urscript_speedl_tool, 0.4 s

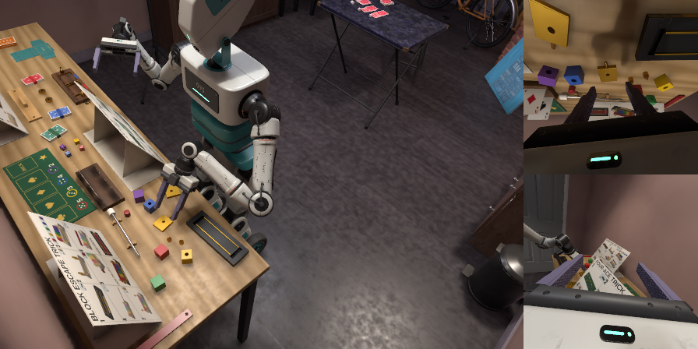R -474 822 1169, 13 7 -99, -98 -13 -13, 128. L -255 1119 758, -36 81 -46, 83 5 -56, 70. Base. Camera 1192, 6 76 65, 100 -8 0

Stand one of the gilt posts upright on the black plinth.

speedl(in_tool([0.000, 0.000, 0.000, 0.00, 0.00, 0.00]), a=5) # right
rq_move(0) # right
speedl(in_tool([0.009, -0.011, 0.018, -0.07, -0.02, 0.08]), a=5) # left
rq_move(116) # left
set_base([0.000, 0.000, 0.000])
